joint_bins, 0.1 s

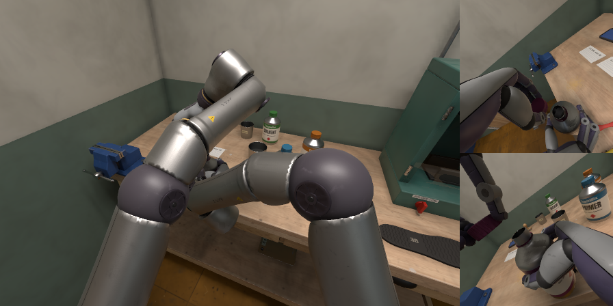R joints -40 42 106 54 -51 30, 595 64 126, 68 64 -35, 68 -73 0, 68, tips 17 8 137, 26 92 138, 6 93 138, -16 96 134. L joints -39 52 44 -52 107 100, 566 79 248, -1 0 -100, -34 -94 0, 29, tips 16 -27 137, 24 -73 138, 5 -73 138, -13 -67 134. Camera 57 -4 580, 81 -4 -59, -4 -100 0

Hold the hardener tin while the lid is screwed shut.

124 130 127 134 124 127 128 128 128 128 128 128 128 128 128 128 128 128 128 128 128 128 128 128 128 34 128 128 128 128 128 128 128 128 128 128 128 128
